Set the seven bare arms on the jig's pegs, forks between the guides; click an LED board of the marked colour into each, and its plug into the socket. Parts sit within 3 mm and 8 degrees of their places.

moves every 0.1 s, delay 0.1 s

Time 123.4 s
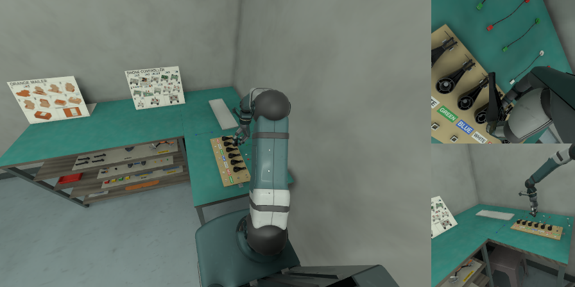C549 R530661385440568459577563491013t515527625i515568626m506544567e537557331 E486549

R501500439474536481500
R500500439474534478500
R500502440474531475500
R499510445476526475500
R499520453479520477500
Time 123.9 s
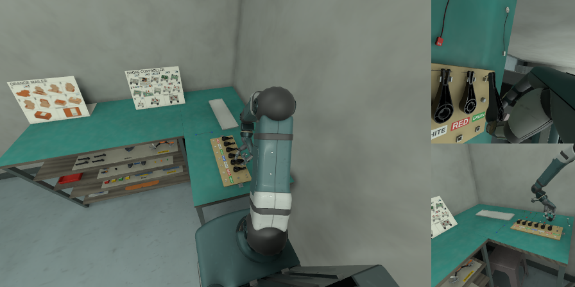C549 R532663354446576463568513428013t515527625i515568626m506544567e537554329 E486549

R499527472487511485500
R499528490494504494500
R499519499
hold
hold
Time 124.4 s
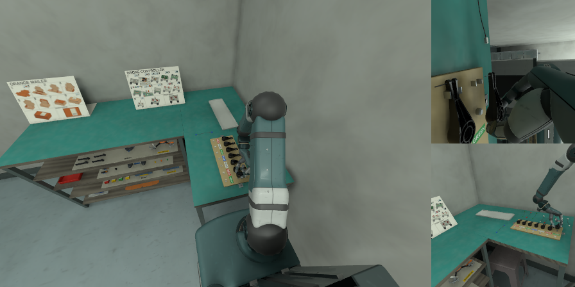C549 R532673346453578459561495421013t515527625i515568626m506544567e536560334 E486549

hold
R501505500499497505500
R502509500498495510500
R503511500499495509500
R501509500500498505500
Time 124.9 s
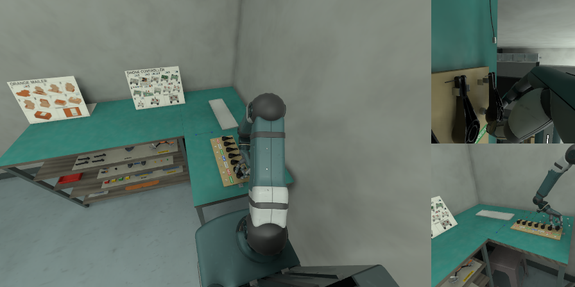C549 R533676346448572455565500424013t515527625i515568626m506544567e537563337 E486549

R500508500500499502500
R500507500
R500505500
hold
hold
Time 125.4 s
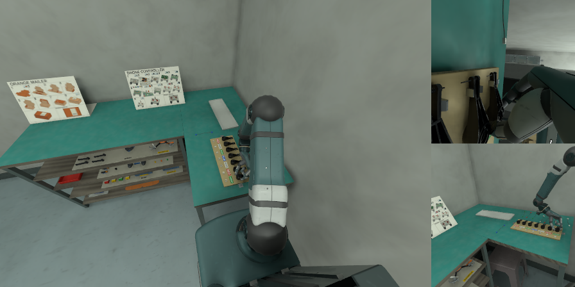C549 R533679346447571454566501425013t515527625i515568626m506544567e538566339 E486549

hold
Rt500503499i500496499
Rt500499500i500499500
Rt500498500i500502500
Rt500496500i500504500
Ri500504500
